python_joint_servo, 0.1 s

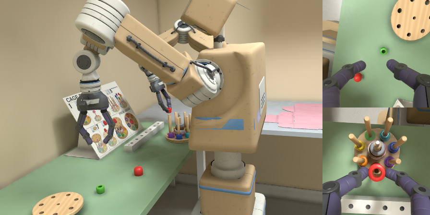R joints 126 20 -130 97 -70 49 65, 332 -242 148, -38 -1 -92, -2 100 -1, 22, tips 0 -19 146, 0 20 146. L joints 150 44 -134 122 -71 33 -2, 328 333 201, 0 0 -100, 94 35 0, 32, tips 0 25 146, 0 -24 146. Torso joints 446. Base. Camera -196 1014 495, 40 -89 -24, -92 -39 -7
right.servo_j([2.207, 0.349, -2.273, 1.689, -1.226, 0.862, 1.137])
right.gripper.move(0.022)
right.move_thumb(0.000, -0.019, 0.146)
right.move_index(0.000, 0.020, 0.146)
left.servo_j([2.611, 0.774, -2.334, 2.129, -1.242, 0.572, -0.036])
left.gripper.move(0.032)
left.move_thumb(0.000, 0.025, 0.146)
left.move_index(0.000, -0.024, 0.146)
torso.move(0.446)
base.move(0.000, 0.000, 0.000)

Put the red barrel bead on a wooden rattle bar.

right.servo_j([2.192, 0.351, -2.272, 1.691, -1.219, 0.846, 1.143])
right.gripper.move(0.008)
right.move_thumb(0.000, -0.011, 0.142)
right.move_index(0.000, 0.008, 0.142)
